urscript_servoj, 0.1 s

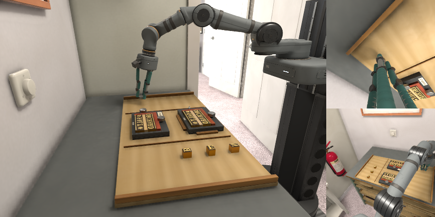R joints -5 19 66 50 -14 62 57, 767 -107 862, 21 -1 -98, -98 -3 -21, 28. Torso joints 754. Base. Camera 799 900 1182, -13 -92 -37, -99 15 -3
servoj([-0.0916, 0.3309, 1.1444, 0.8673, -0.2377, 1.0757, 0.9880])
rq_move(199)
set_torso([0.754])
set_base([0.000, 0.000, 0.0000])

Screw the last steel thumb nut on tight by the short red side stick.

servoj([-0.1586, 0.3812, 0.9688, 1.1691, -0.1632, 0.9979, 0.6794])
rq_move(212)
